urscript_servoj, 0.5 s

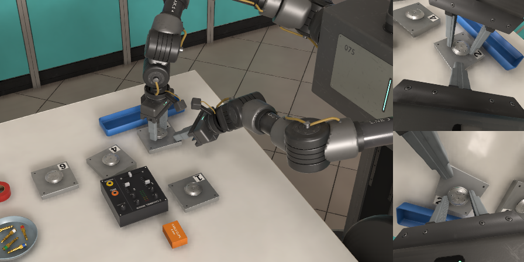R joints -65 138 48 102 -63 13 28, 522 -367 32, 0 -1 -100, 88 48 0, 47. L joints 83 -21 -104 78 -33 -37 -62, 485 -318 29, 47 -65 -60, -81 -59 0, 0. Torso joints 720. Camera 1250 864 1230, -44 -63 -64, -82 57 1
servoj([-1.1341, 2.4125, 0.8398, 1.7721, -1.0975, 0.2264, 0.4836]) # right
rq_move(147) # right
servoj([1.4563, -0.3587, -1.8092, 1.3701, -0.5675, -0.6533, -1.0781]) # left
rq_move(255) # left
set_torso([0.720])

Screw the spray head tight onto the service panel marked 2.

servoj([-1.1493, 2.4060, 0.8632, 1.7601, -1.1105, 0.2285, 1.6102]) # right
rq_move(161) # right
servoj([1.4469, -0.3665, -1.8164, 1.3433, -0.5775, -0.6313, -1.0828]) # left
rq_move(252) # left
